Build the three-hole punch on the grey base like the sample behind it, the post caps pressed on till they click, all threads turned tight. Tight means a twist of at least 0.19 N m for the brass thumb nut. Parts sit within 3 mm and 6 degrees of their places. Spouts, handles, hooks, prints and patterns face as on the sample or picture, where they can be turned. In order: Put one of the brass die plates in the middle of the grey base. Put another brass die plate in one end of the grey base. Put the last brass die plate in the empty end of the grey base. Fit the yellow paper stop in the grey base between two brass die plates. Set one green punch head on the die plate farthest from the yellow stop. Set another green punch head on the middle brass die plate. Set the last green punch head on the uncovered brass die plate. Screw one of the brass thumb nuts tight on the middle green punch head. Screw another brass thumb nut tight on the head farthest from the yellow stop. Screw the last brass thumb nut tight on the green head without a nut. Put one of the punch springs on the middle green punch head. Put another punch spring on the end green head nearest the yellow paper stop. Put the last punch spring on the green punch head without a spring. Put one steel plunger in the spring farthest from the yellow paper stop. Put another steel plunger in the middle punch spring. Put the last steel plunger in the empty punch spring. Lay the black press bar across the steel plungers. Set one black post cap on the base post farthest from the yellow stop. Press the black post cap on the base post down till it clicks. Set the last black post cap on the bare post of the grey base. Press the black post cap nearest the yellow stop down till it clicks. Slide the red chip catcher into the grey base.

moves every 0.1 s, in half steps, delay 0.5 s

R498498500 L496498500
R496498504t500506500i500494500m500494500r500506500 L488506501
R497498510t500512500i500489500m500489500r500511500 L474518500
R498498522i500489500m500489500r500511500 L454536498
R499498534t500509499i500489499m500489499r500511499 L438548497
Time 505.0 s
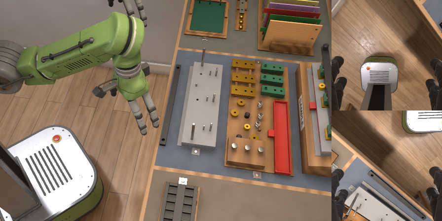C556 R478676374500600500442500582126t518426647i518574647m482574647r482426647e406641378 L468676467500600500558500418126t518574647i518426647m482426647r482574647e392628462

R500498548t500506500i500489500m500489500r500511500 L426560498
R501498560t500506500i500489500m500489500r500511500 L418566499
R502498572t500506500i500488500m500488500r500512500 L413572498
R501498580t500507500i500489500m500489500r500511500 L413572498
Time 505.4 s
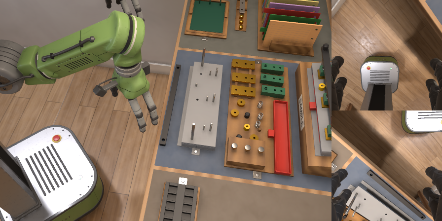C556 R478676376500600500442500582111t518437647i518564647m482564647r482436647e406641378 L463680467500600500558500419126t518574647i518426647m482426647r482574647e387632462

R500498588t500507500i500489500m500489500r500511500 L413572498
R498498595t500508500i500488500m500488500r500512500 L413572498
R494500597t500508500i500488500m500488500r500512500 L413572496
R491498599t500509500i500488500m500488500r500512500 L413570496
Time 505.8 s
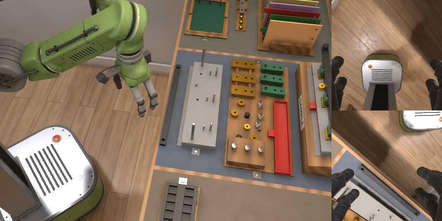C556 R479676387500600500442500582091t518444647i518551647m482551647r482449647e407641380 L447693467500600500558500418126t518574647i518426647m482426647r482574647e371643461

R484498598t500509500i500495500m500495500r500505500 L413570498
R478498598t500510500i500495500m500495500r500505500 L415570497
R470498595t500512500e506494528 L415572497
R464498591t500507499i500486497m500486497r500514497e500490526 L413572498
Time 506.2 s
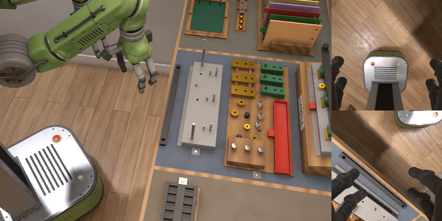C556 R479676407500600499442500582068t518453647i518538647m482538647r482462647e411641384 L430708466500600500558500419126t518574647i518426647m482426647r482574647e353652460

R457498584t500501500i500499500m500499500r500501500e494492523 L413570498
R451498579t500502500i500498500m500498500r500502500 L413570496
R442498573i500506501m500506501r500494501 L413570496
R438498568 L415570495
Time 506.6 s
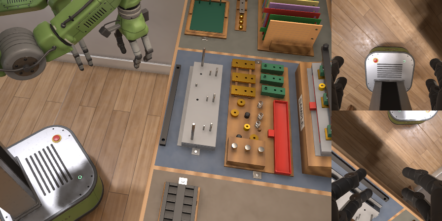C556 R475676427500600499442501582049t518465647i518531647m482531647r482469647e413640390 L412723465500600500558500418126t518574647i518426647m482426647r482574647e335656459

R437500560 L415572495
R434498554i500501500m500501500r500499500 L415572495
R436500548e483494508 L415570495
R437500542e482488504 L413570496
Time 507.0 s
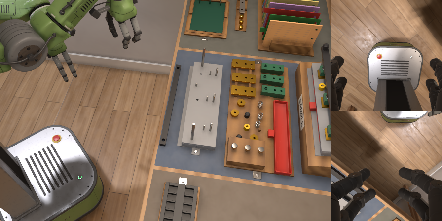C556 R465676444500600499442501582041t518470647i518527646m482527646r482473646e412639395 L395738464500600500558500419126t518574647i518426647m482426647r482574647e320658457

R441498537e485494507 L415570495e471496494
R447498533 L413570496e467492487
R456498526 L419564497
R462502521 L425562496
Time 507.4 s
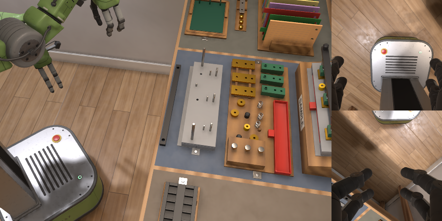C556 R451676456500600499442501582043t518471647i518529646m482529646r482471646e409640398 L377753463500600500558500419126t518574647i518426647m482426647r482574647e308658456

R471498517 L442550497
R483498510 L454538498
R490498505 L474522498
L490508499
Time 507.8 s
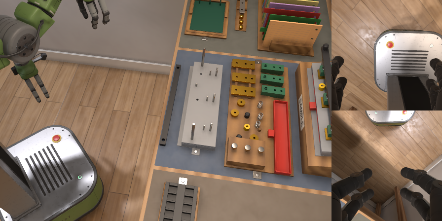C556 R440676463500600500442501582043t518471647i518529646m482529646r482471646e406639399 L360767462500600500558500419126t518574647i518426647m482426647r482574647e301656453

R500500498 Le485512491
Le483514491
hold
Le488510495
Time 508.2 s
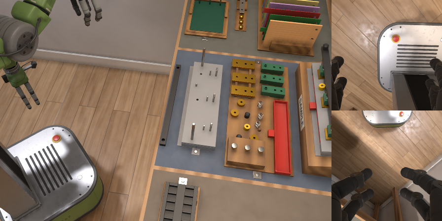C556 R435676465500600500442500582043t518471647i518529646m482529647r482471646e405640400 L350776462500600500558500419126t518574647i518426647m482426647r482574647e299657450

Le488510495
hold
hold
hold
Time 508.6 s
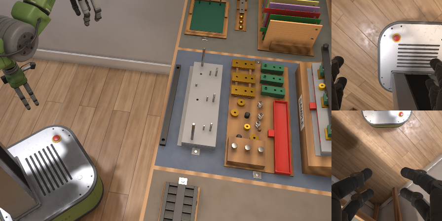C556 R435676465500600500442500582043t518471647i518529646m482529646r482471646e405640400 L350776462500600500558500419126t518574647i518426647m482426647r482574647e298657449

R500498498
R500488498e500490500 L500490500e500490500
R500478498e500478500 L500478500e500478500
R500474498e500474500 L500474498e500474500
R500486498 L500486498e500484500
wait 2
L500498500
hold
